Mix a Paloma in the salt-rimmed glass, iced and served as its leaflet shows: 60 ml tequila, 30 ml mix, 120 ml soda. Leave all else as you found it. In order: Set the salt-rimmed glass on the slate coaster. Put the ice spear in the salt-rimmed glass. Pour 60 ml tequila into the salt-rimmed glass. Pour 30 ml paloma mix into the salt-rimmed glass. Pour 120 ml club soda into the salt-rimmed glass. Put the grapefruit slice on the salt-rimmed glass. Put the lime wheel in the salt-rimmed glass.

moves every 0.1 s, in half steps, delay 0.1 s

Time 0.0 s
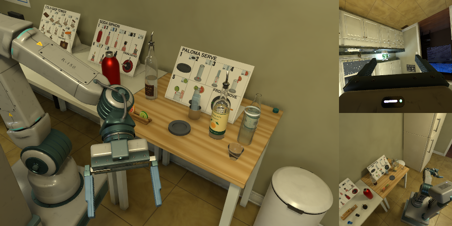C534 R486603321520541411598499522110e396544394

hold
E509507
E530521
E551536
E557540
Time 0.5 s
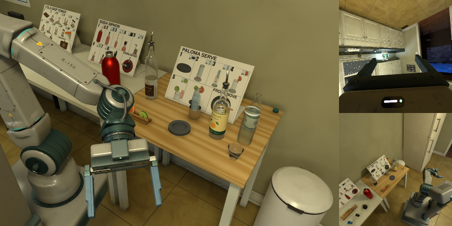C534 R486603321520541411598499522110e396544394

E542530
hold
hold
hold
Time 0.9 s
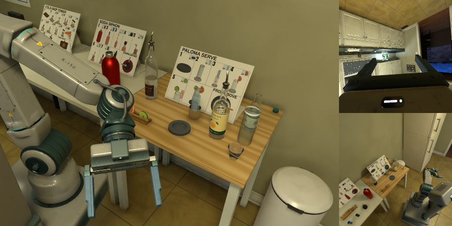C534 R486603321520541411598498522110e396544394

hold
hold
hold
hold
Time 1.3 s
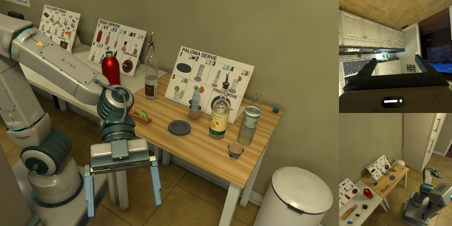C534 R486603321520541411598499522110e396544394

R500492500e500492500
R500478500e500478500
R500462500e500464500
R500452500e497458500
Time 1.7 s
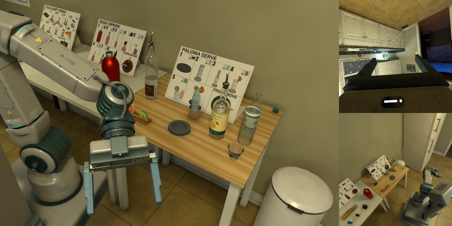C534 R486600321520541411598498522110e396542395

R500446500e494458500
R500452500e497458500
R500456500e500458500
R500460500e500458500
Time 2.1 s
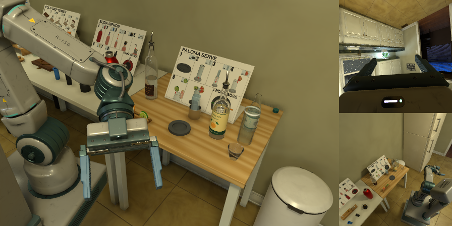C534 R486589321521541411598498522110e395534395

R500460500e500458500
R500460500e501458498
R500458500e500458500
R500462500e502458501
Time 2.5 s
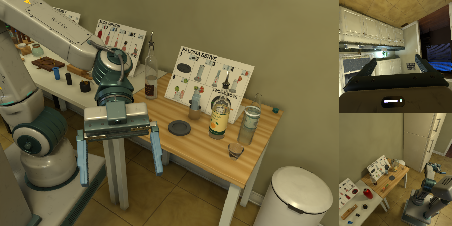C534 R486580321520541411598499522110e395525394

R500474500e507458501
R500488500e506474500
hold
hold
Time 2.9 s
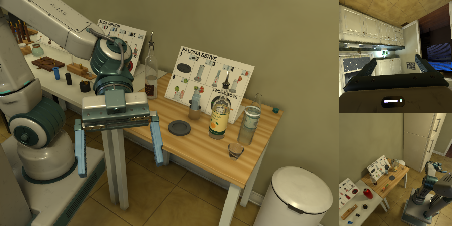C534 R486576321520541411598499522110e396517395

hold
hold
hold
R506498502
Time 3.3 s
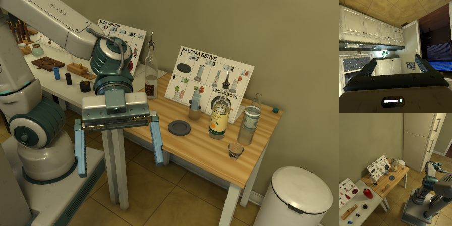C534 R486576321520541411598499522110e396517395

R516496512503502497500
R533496523507504495500
R552496537511504494500e540494506
R569498555516504490500e553494509
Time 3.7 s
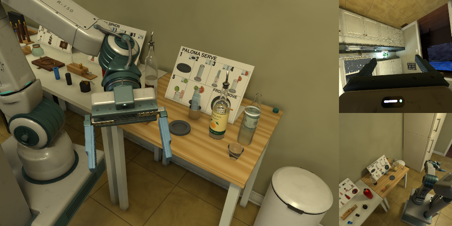C534 R491575324520544412598495520110e398516394

R585504573523504488500e563494504
R598516595530504489500e574496500
R607528621538502490500e582498497
R609538647546502492500
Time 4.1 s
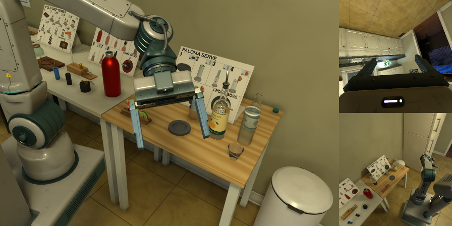C534 R509577341521558421598484515110e412515395

R603546671556500496500
R595548693565498501500e592512485
R579540711573496505500e591518478
R563524721579496510500e589522471
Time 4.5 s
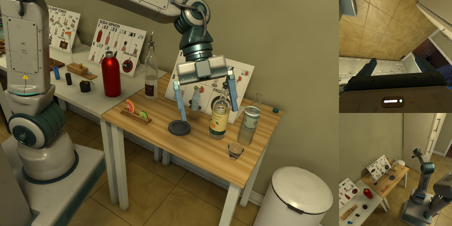C534 R531586379522584451597478506110e431516393

R543502722580494514500e583524471
R524476711579492516500e574526469
R508450689578492517500e563528467
R496430661572490517500e554526468
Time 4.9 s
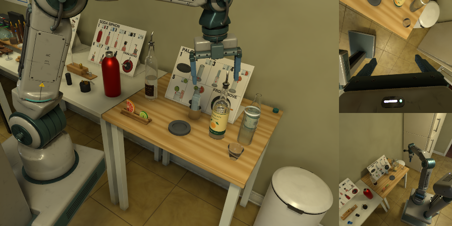C534 R539585425514599507599486500110e449521387

R492420628565490517500e547524470
R489418596556492514500e538522472
R489428567545492512500e528520477
R490446542532494509500e519514484
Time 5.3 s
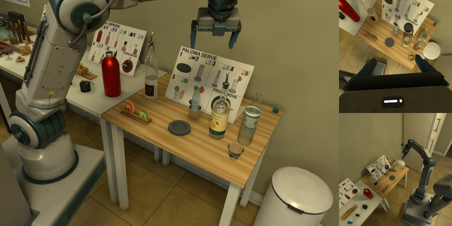C534 R538568450501587549600497502110e459527381

R494468522517496504500e511508491
Re504502495
R500498500
hold
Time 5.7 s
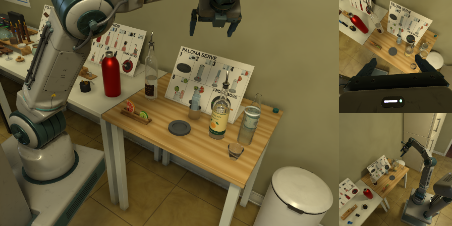C534 R537563454497581558600500505110e462529379

hold
B501500498
B506500489
B514500472
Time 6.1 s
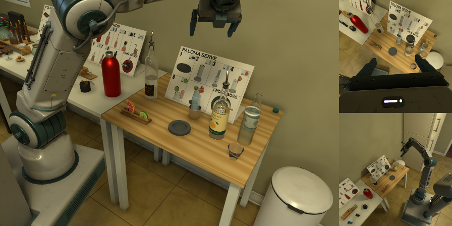C534 R537563454497581558600500505110e462529379

B522499454
R504502501 B529498440
B532498435
R501500498 B532498437
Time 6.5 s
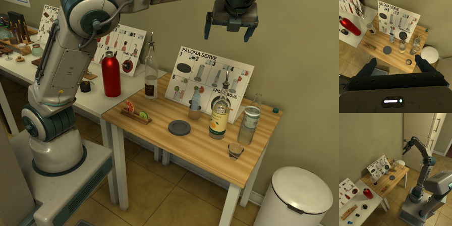C534 R550563444506581558600500490110e464529380

B528498445
B522499457
R498500499 B513499475
R497500501
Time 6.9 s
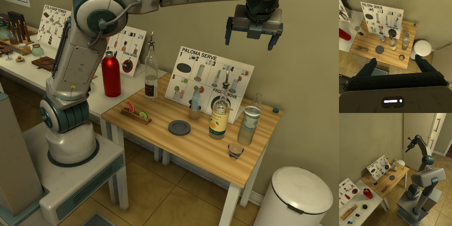C534 R563563432515581557597500475110e468529382

R497498503
hold
hold
hold
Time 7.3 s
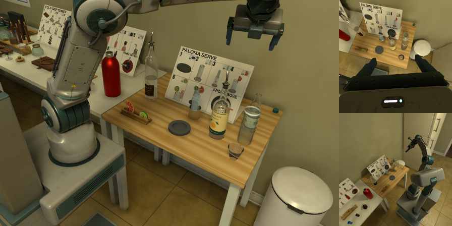C534 R563563433515581556597500475110e468529383

hold
R508524506502498501500
R522552514501498503496
R534576521503498503500
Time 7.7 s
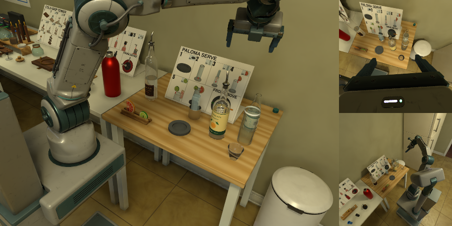C534 R564566433514581557597500476110e469529383

R537590525505496504500
R540598524505496504500e561546485
R543598525505496504497e565552487
R545598522505494504500e566556489
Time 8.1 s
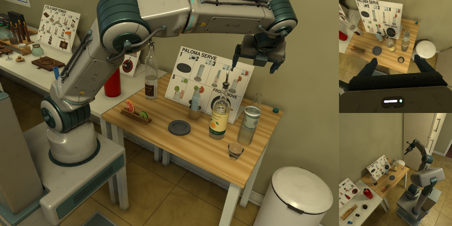C534 R572586438510580560598504478103e480536380

R546596520506494502500e566560494
R549594517506496501500e565566496
R551594513506496501500
R553594514509494500500
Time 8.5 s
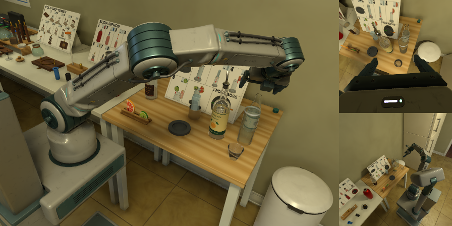C534 R583606442505577563598507483103e494550379

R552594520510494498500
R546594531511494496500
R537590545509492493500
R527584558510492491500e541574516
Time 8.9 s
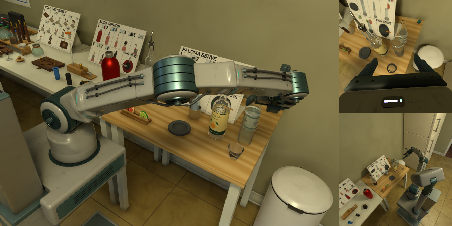C534 R593627447503572569599507488103e507566380

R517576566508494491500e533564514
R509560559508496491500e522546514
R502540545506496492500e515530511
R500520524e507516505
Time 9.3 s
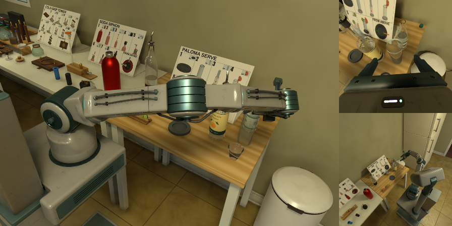C534 R597642460504568574600501494103e515580384

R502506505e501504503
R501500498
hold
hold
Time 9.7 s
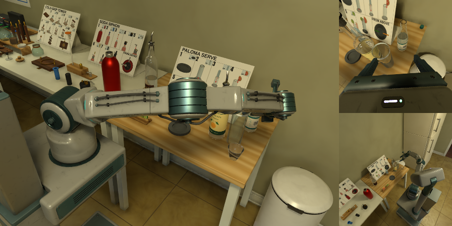C534 R597643462504567574600500494103e516582385

hold
R494498504498492499500
R486498511494482498500
R481498518490472498500
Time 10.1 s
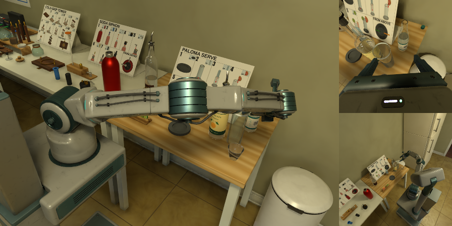C534 R596643462502568573600499498103e516582386

R477498523488466497500
R474498524488464497500
R475496522488464497503
R476496520486464496500
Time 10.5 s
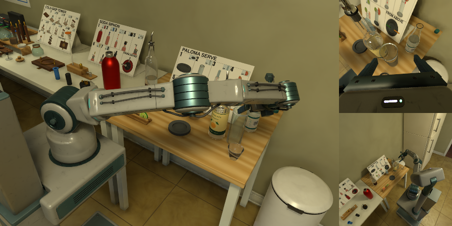C534 R591642467486574566597498523105e518584395

R477498518486464496500
R479500519488466497500
R481508518490470498500
R483532519493478497500
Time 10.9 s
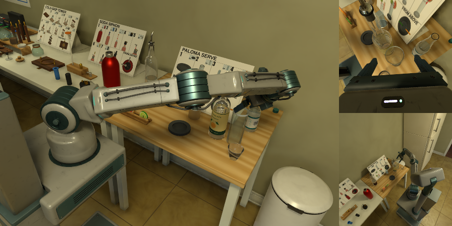C534 R586642471473580554588499547106e520586407

R485556520496488498500
R489568519
R492566518
R494554515e504526500
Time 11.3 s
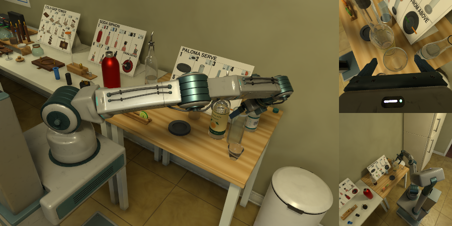C534 R584654475469581549584499554106e522591412

R496538509e506522501
R498520504e503512499
hold
hold
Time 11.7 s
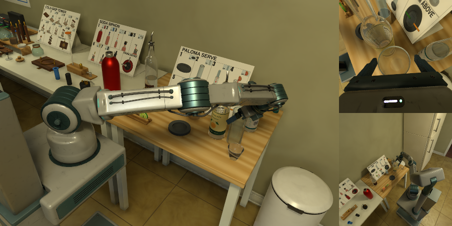C534 R583661477469581549584499554106e522596412

hold
hold
R499500502
R497500501498500499460
